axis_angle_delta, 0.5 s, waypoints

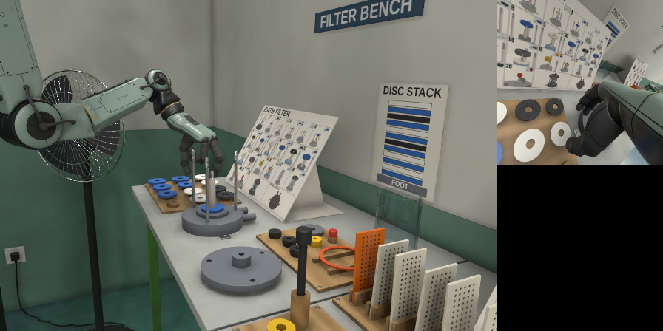R 392 342 97, 1 -1 -100, 98 -21 1, 62, tips 20 16 149, 31 96 150, 8 97 150, -13 49 79. Base. Camera 657 -651 353, -13 97 -23, 99 13 1

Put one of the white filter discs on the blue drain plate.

position: -0.3 0.7 -6.6; rotation: 0.49 0.16 -0.86 1.0; thumb: 0.0 0.0 0.0; index: 0.0 0.0 0.0; middle: 0.0 0.0 0.0; ring: 0.0 0.0 0.0
base: 0.0 0.0 0.0
